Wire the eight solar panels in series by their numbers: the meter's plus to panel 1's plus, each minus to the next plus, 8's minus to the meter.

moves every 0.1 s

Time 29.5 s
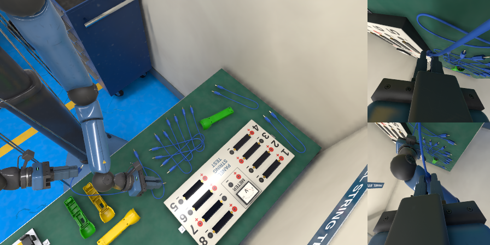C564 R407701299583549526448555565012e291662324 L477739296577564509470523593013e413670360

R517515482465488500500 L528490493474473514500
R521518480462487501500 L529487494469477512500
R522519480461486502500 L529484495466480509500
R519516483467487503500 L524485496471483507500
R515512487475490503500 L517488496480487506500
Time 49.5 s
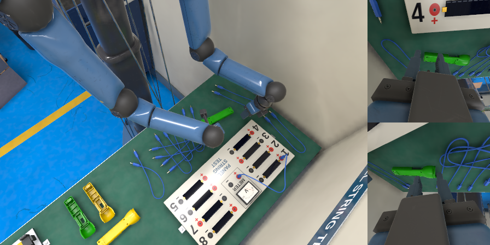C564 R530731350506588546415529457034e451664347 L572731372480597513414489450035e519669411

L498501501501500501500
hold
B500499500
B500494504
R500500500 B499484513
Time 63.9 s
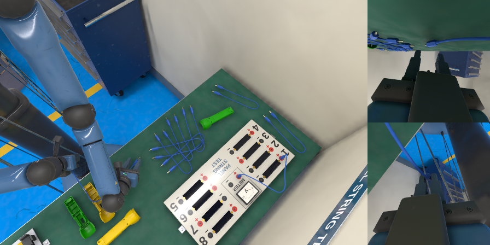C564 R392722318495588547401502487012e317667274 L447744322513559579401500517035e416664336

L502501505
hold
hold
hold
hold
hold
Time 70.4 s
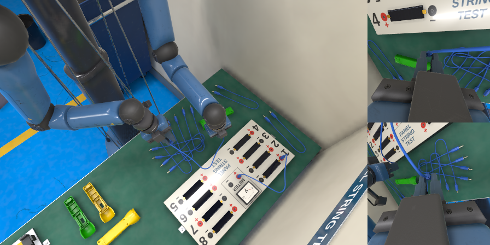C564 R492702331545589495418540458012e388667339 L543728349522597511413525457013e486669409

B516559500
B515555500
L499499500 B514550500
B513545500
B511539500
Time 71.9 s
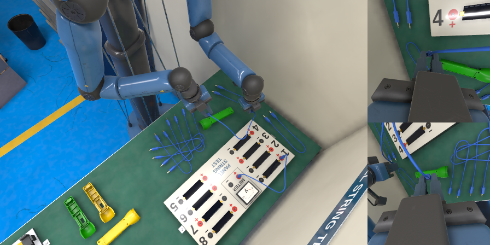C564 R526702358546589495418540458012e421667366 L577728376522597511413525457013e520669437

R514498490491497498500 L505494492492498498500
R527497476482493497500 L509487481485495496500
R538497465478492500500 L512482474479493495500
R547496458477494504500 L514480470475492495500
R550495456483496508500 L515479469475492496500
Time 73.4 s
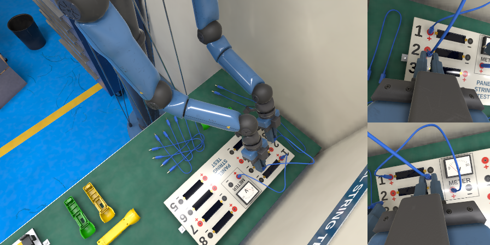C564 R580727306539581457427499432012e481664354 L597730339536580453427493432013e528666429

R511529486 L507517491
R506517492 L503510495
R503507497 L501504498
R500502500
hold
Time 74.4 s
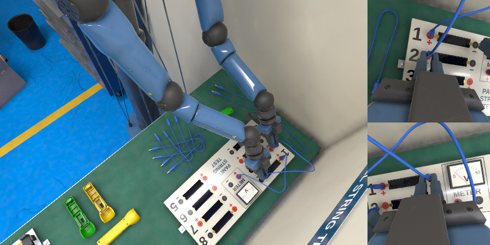C564 R583736302540581457427500432012e489660351 L599736336536581453427493432013e531663424

hold
hold
R499503499500499499500 L498503499500500499500
R499506499 L497507498499500498500
R499507499 L498507499
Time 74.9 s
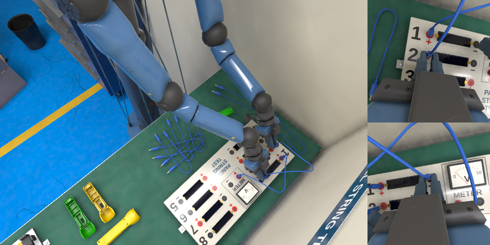C564 R583738302541581457427500432012e489660351 L598738336538580453427494432013e531663424

R500506499 L499506500
R499507500 L500506500
R499507501 L500507501
hold
L499504501501500501500
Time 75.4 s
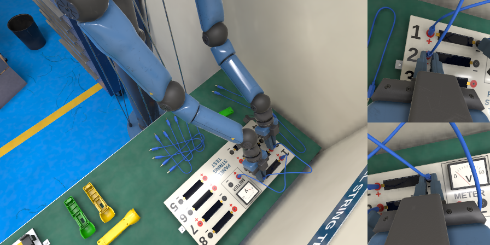C564 R583741302541580457427500432012e491658350 L598740336538579452427494432013e532663423

hold
hold
R500507500 L499509501
R500511500501500501500 L499513501
R501511500 L500513501
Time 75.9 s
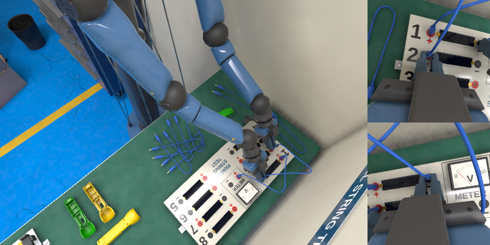C564 R583742302541580457427500432012e492657349 L599741336539579452427494432013e532662422

R501511501502500501500 L500513501502500502500
R500509501 L499513501
L498514501
R499509500
R500509499 L498514500
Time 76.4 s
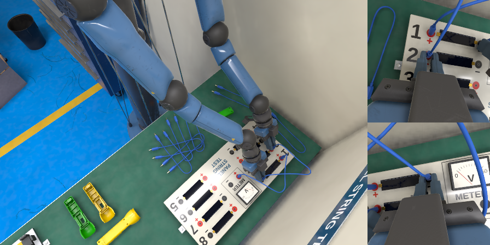C564 R583743302541580457427501432012e493657349 L599741336540578452427495432013e533662421

hold
R500508500 L499513501
R501504500501499501500 L499508501502500503500
R501500500 L499504501501500502500
R501499500 L499503501
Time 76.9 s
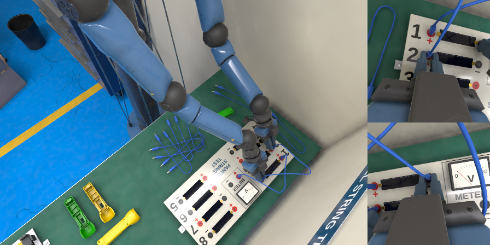C564 R583743302541581458428501431012e492658349 L599741336539579452427495432013e532663422

R501499500500500500500
hold
hold
hold
R501499500500500499515
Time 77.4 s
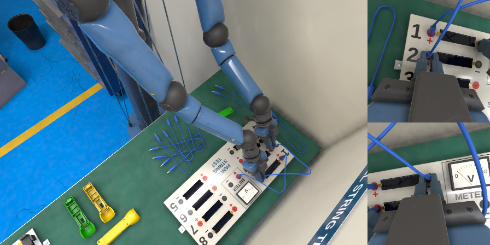C564 R583743302541581457427500431012e492658349 L599741336539579452427495432013e532663422

hold
hold
R501499500500500500500
R499500500
hold
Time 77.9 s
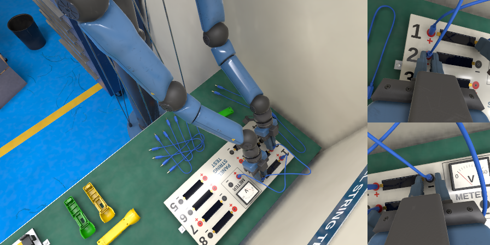C564 R583742302541580457427501431027e492658349 L599741336539579452427494432013e532662422

L499504500
L499507500501500500500
L500509501
L500512501500500501500
L499513501
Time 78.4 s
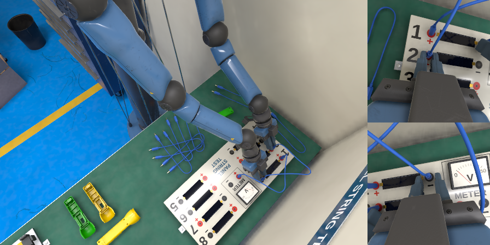C564 R582742302541580457427501431027e492658350 L599742336541577451427495431013e532662422

L498513501503500501500
L498513500505500502500
L499513500504500504500
L499512501502500505500
L499512501501500503500
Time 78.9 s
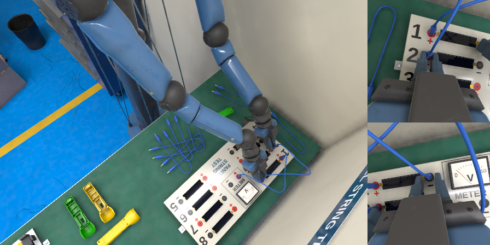C564 R583742302541580457427501431027e492658350 L599742336541578452428495431013e533662421

L499509501
L499504501501501501500
L499501500
L499501500500500501500
hold
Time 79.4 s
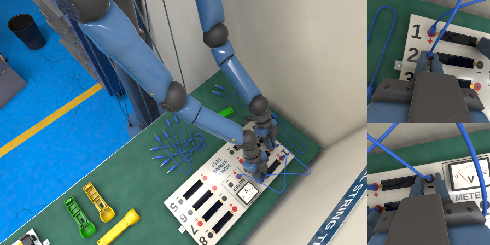C564 R583743302541581457427501431027e492658349 L599742336541578452428496431012e532663422

hold
hold
hold
hold
R500500499
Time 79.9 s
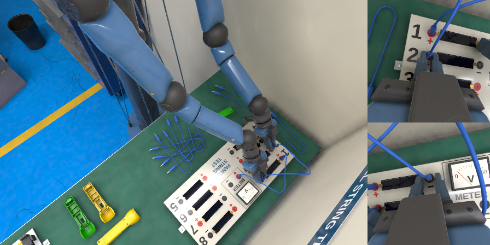C564 R583743302541581457427501431027e492658350 L599742336541578452428496431012e532663422

hold
hold
hold
L499501500501500501510
hold
hold
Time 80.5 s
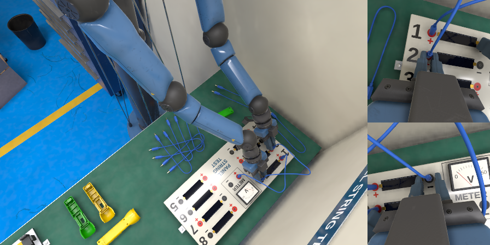C564 R583743301541581457427501431027e492658349 L599742336541578453428496431017e532662422

hold
hold
hold
L500497500502501501500
L500492501506503503500
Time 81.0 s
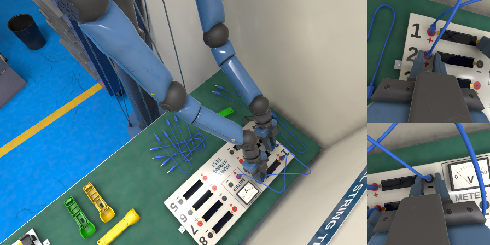C564 R583743301541581457427501431027e492658349 L598742336539580454427496432022e532662422

L500488501508504504500
L500488501509504504500
L500492501507503503500
L500496500
hold
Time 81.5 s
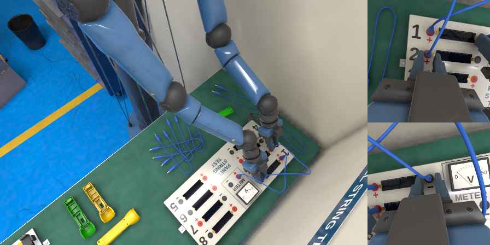C564 R583743301541581457427501431027e492658349 L599737336532586461423500436022e534661419

L500499500501500500500
L500500500501500500478
hold
hold
hold
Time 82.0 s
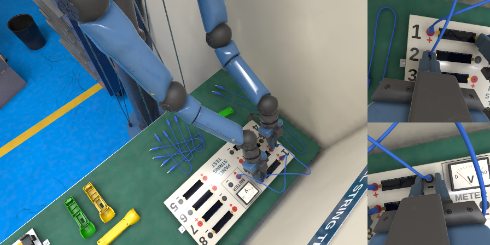C564 R583743301541581457427501431027e492658349 L599737336532587462423500436003e534660419

hold
hold
hold
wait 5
L499504501
L499509501500501501500
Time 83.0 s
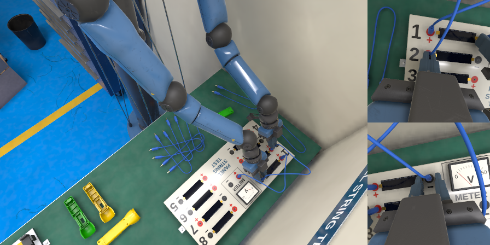C564 R583743301541581457427501431027e492658349 L599738336533586462423500436003e535660419

L499511502
R500500500 L499514503502500502500
L498515503
L498515502
L498513501
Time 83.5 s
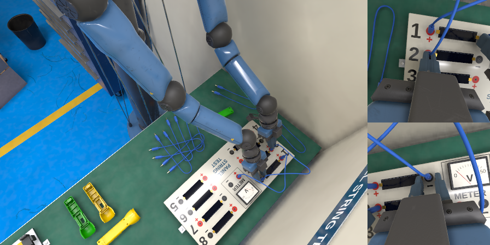C564 R582742302541580457427501431027e492658350 L598739336532586461423500436003e535660418

L499514501
L499514502503500502500
hold
hold
L499513502
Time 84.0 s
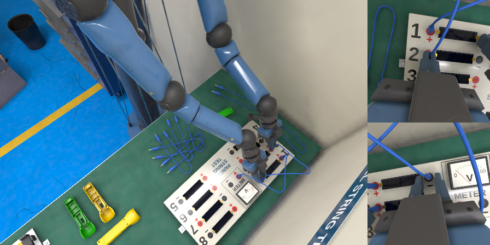C564 R582742302541580457427501431027e492658349 L599739336532586461423500436003e535660418

L499505501501500501500
L500498501
L500496500500500500500
L500498500500500500500
hold
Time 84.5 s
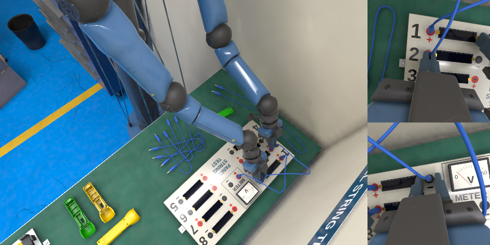C564 R583743301541581457427501431027e492658349 L599738336532587462423500436003e534661419

hold
hold
hold
L500498500
hold
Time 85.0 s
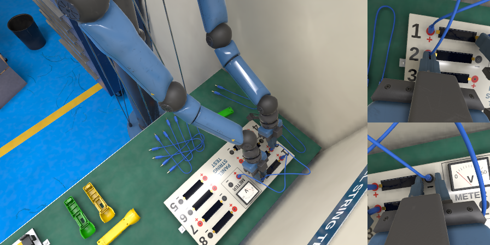C564 R583743301541581457427501431027e492658350 L599738336532587462423500436003e534661419

hold
L500498500500500499525
hold
hold
hold
hold
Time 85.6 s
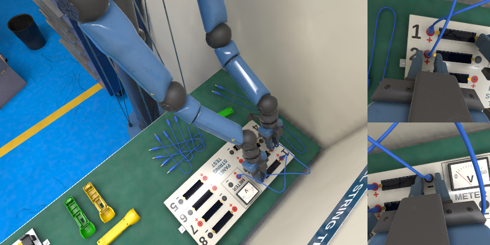C564 R583742301541581457427501431027e492658349 L599738336533586462423500436028e534661419

R500500500
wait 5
L499500500
hold
hold
hold
hold
R499499501500500500507 L499499501500500500507
R496493504 L497492504
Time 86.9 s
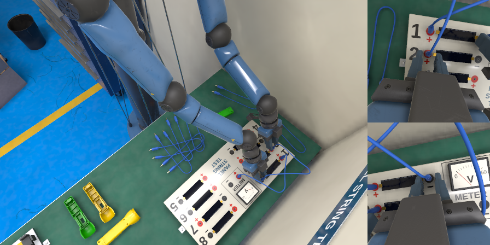C564 R583742301541581457427501431027e491658350 L598738336533587462423500436028e534661419

R493485508 L494484507
R487473514 L491474511
R482464518 L487467515
R478457522 L486464516
R477454525 L486465516
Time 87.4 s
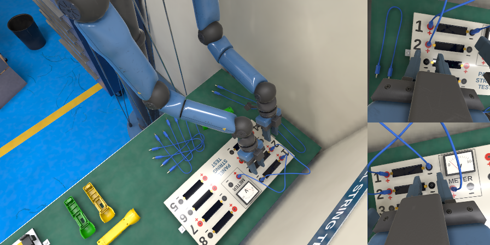C564 R575727310541581457427501431034e475666357 L593723343533586462423500436035e527666429

R475453527 L487467516501501501500
R475455529501500501500 L485470519503501501500
R477465533505498503500 L480479526508501502500
R479478537509496504500 L473490534513503502500
R484494539512495507500 L467500542517505500500
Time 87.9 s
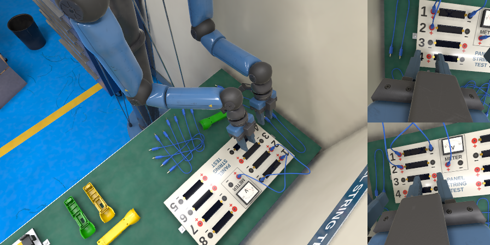C564 R562706327540585465430504429034e461670362 L583710356530591471421506438035e520669438

R489508540515494509500 L462507548519507497500
R495517538516493510500 L461509550517509494500
R498523535516494511500 L462509550513510492500
R500526535515496511500 L464509550509510493500
R501526537514497511500 L464509551506509497500
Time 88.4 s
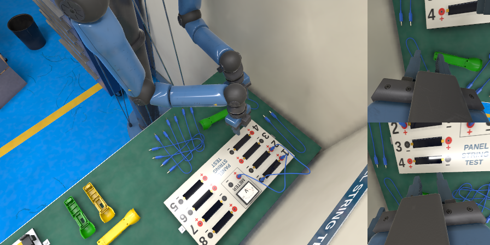C564 R559715348525597494436512424034e466669362 L562714383537592490415529456035e506670460

R501527540512498512500 L464508552506506504500
R502527540510499513500 L466508552506502509500
R502523536508500511500 L471508544507499512500
R501517528506501509500 L478506532507497512500
R500509515504501505500 L488503517505497508500
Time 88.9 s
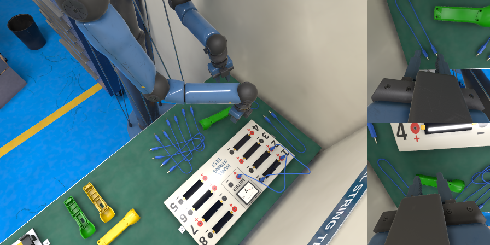C564 R560729368504599511434511426034e478666364 L545718408523597499410521462035e496666479

R500503504
R499500500
hold
B500499501
B498496511
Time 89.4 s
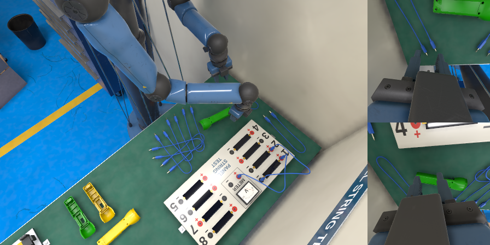C564 R560729369503599513434512426034e478665364 L544718409520598502410519462035e495666479

B495490528
B493485545
L497499500 B492482553
R498499499500500500500 B492482552
B493485543
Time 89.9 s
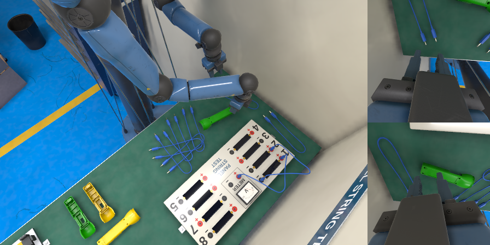C564 R559729380501599513446512416034e480665362 L537718418520598505417519448035e478666479

B496491527
hold
hold
hold
hold
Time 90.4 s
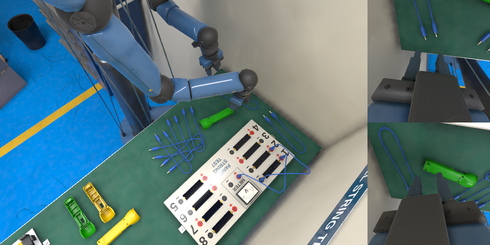C564 R560730384500599513450512414034e481665362 L536718420519598506420519444035e473666479

hold
hold
hold
hold
hold
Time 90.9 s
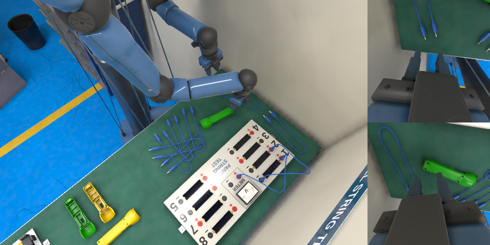C564 R559729384500599513450512414034e480665362 L535718420519598506420519444035e473666479

R496506511500499504500 L493503509502500503500
R491512522501498507500 L484506517504501507500
R486517532501497510500 L476510526506501511500
R483521539501497511500 L471512532508500513500
R481523542501498511500 L468512534508500515500
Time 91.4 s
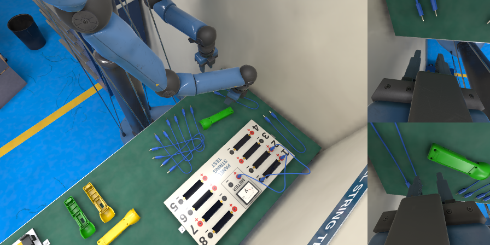C564 R555736394488598514452507412034e487662367 L528721429507599513417513446035e469664481

R480522540500498510500 L468510533508500515500
R482517533500498508500 L472508528507499512500
R486513525500499505500 L478507521505499510500
R491508516 L486504513503499507500
R495504508501500501500 L493502506502500503500
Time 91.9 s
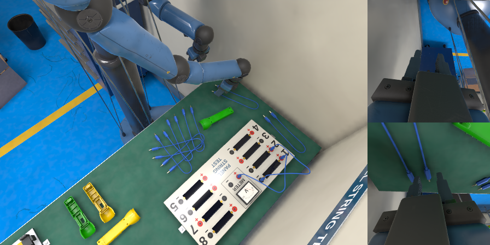C564 R545746413473595513454500411034e494657376 L513726445484596525416500446035e462662482

hold
L499500501
hold
hold
R500500500
hold
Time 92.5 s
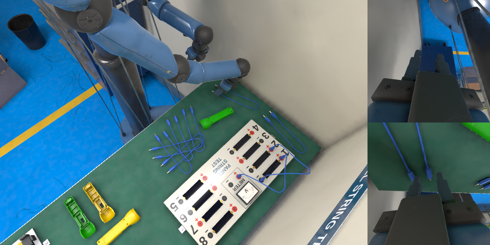C564 R545746414472595514454500411034e495657376 L512727445483595526416500446035e462661482

R500505500500500500493
R500513500
R500515500
R500511500
R500506500
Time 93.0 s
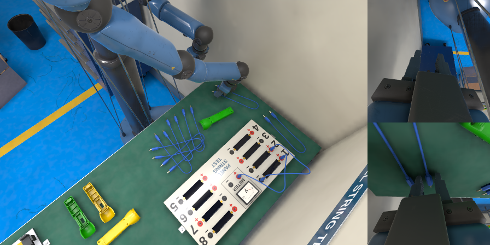C564 R545752414472595514454500411027e499653378 L512727445483595526416500446035e462661482

hold
R500500499500500499473
hold
hold
hold
hold
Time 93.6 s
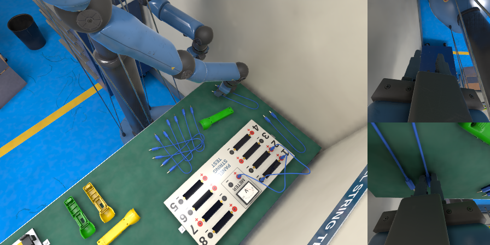C564 R545752414473595514454500411012e499653378 L512727445483595526416500446035e462661482

hold
R500493500 L500500499
R500485497501498500500 L503501497501501500500
R499478483504492501500 L515505488503506497500
R498473467508485501500 L528510478505512494500
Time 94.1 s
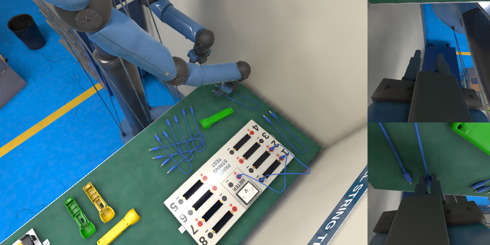C564 R545745409471594516462504408012e494658374 L516728442488595530413504452035e466663481

R497474456511480499500 L536513470507515493500
R497477452513479497500 L539514466509513493500
R497482455510482496500 L537515469509505497500
R497486461505485495500 L535516474507497503500
R497489467498487495500 L535517482502488507500
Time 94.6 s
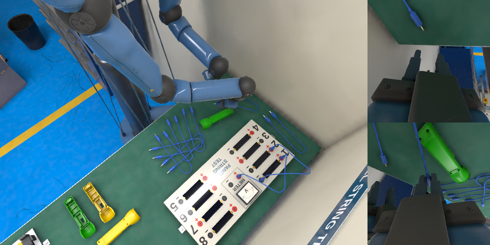C564 R543734385472594521495521402012e482665362 L537737426494590544409512461035e487670462

R498491473491489495500 L534518488496482509500
R500491480486490495500 L528519493490484505500
R501490487484492496500 L522518496488488499500
R500491493488495497500 L513513498490493497500
R499495497493498498500 L505506499494497498500
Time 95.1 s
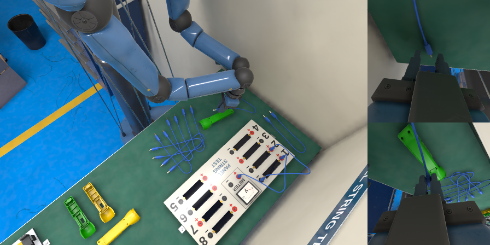C564 R543729377478597496510499401012e478666362 L549746423480595526420500440035e497671452

hold
L500500499
hold
hold
hold
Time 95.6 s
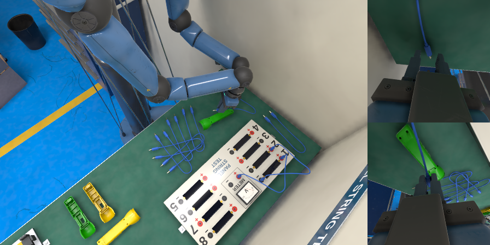C564 R543729377478597495510497401012e478666363 L549746422481595525420500440035e497671452

R500499500
R500499500 L499500501
R500499501
hold
hold
hold
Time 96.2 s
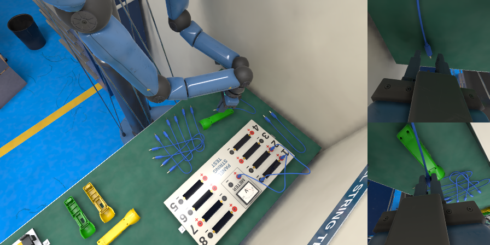C564 R543729377478597495510497401012e478666363 L549746423481595525420500440035e497671453

L500501501500489499493
L501502501500478499500
L501503501500474500500
L501505501500476500500
L501508500500485499500
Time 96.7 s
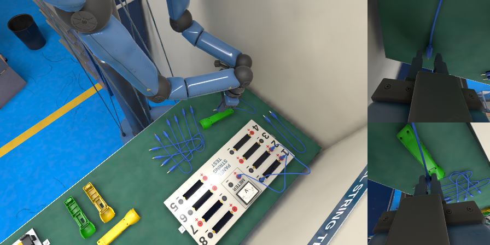C564 R543729377478597495510497401012e478666363 L549748423474595517446500416028e498671452

L500510500
L500509500
L500507500499501500473
hold
L500501500500500500500
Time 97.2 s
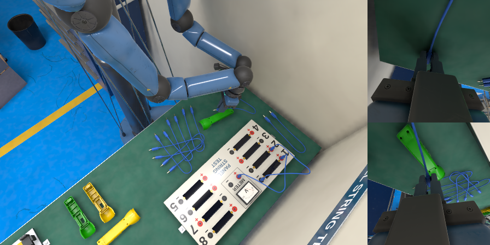C564 R543729377478597495510497401012e478666363 L549752423474595515449500414013e499670452

hold
hold
hold
L500493500
R503498499500502499500 L501486500500502500500
R512492495498513496500 L503483500500508501500
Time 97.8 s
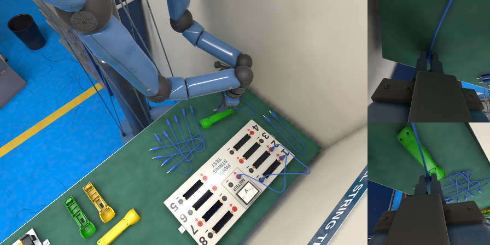C564 R544729377479598495506497400012e478666363 L550748423474595516447500415013e498671452

R522486490497525492500 L506484500499516501500
R529482487497533489500 L509486500498521501500
R533480485498537487500 L509489500499523502500
R534478484499539486500 L510492499499524502500
R534477484501539486500 L511493499499525502500
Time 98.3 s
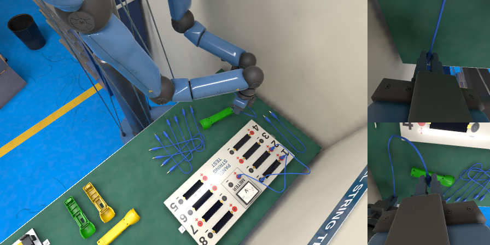C564 R559719370497600499448498414012e481665360 L554742423479595523420496440013e500670451

R533477484503539486500 L510493500499525502500
R533477483504539486500 L509494500500525502500
R533476484505538486500 L509494500500524502500
R532476484507537486500 L510495500500523503500
R526480486507531488500 L508496500501520503500
